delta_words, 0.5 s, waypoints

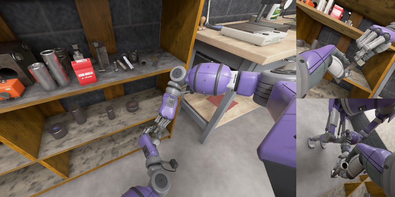R 58 447 325, -33 94 -2, -22 -10 -97, 19, tips 15 21 124, 15 66 125, 7 44 73, -10 40 66. L 31 499 326, 37 33 87, 81 35 -48, 13, tips 15 -26 125, 25 -54 125, 7 -54 126, -11 -44 55. Head -36 42. Camera 1083, 0 67 74, 100 0 0

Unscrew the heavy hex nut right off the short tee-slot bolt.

R right 1 away 2 tipaway 22 ccw 62 close 16t501512498i502487497m500500495r500500495 L up 1 tipaway 0 close 13t505471490i495515493m498511494r500500500
